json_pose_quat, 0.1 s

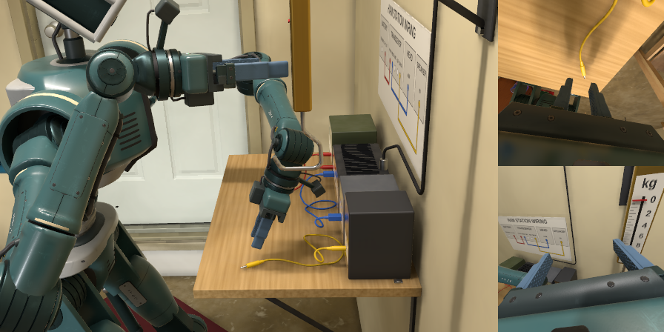R 417 -293 467, 93 37 -7, 38 -91 17, 110. L 372 -88 68, -38 -5 -92, 10 -99 1, 30. Base. Camera 468 -1054 655, -10 91 -40, 99 8 -6
{"right": {"position": [0.417, -0.293, 0.467], "rotation": [0.072, -0.704, -0.197, -0.678], "gripper": 0.110}, "left": {"position": [0.372, -0.088, 0.068], "rotation": [0.014, 0.980, 0.050, -0.193], "gripper": 0.030}, "base": [0.000, 0.000, 0.000]}

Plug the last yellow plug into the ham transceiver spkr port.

{"left": {"position": [0.368, -0.089, 0.058], "rotation": [0.043, 0.961, 0.193, -0.193]}}
